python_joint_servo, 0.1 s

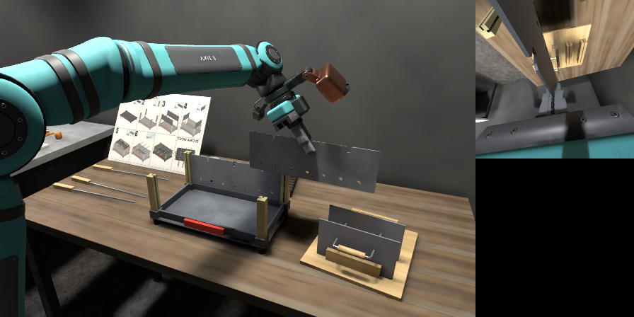R joints -1 8 87 -36 80 84, 770 -114 257, 12 -58 -81, 98 21 -1, 2. Base. Camera 117 -478 546, 68 62 -39, 66 -75 -2
arm.servo_j([-0.021, 0.143, 1.511, -0.629, 1.394, 1.464])
arm.gripper.move(0.002)
base.move(0.000, 0.000, 0.000)

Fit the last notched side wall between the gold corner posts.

arm.servo_j([-0.099, 0.080, 1.579, -0.632, 1.426, 1.516])
arm.gripper.move(0.000)
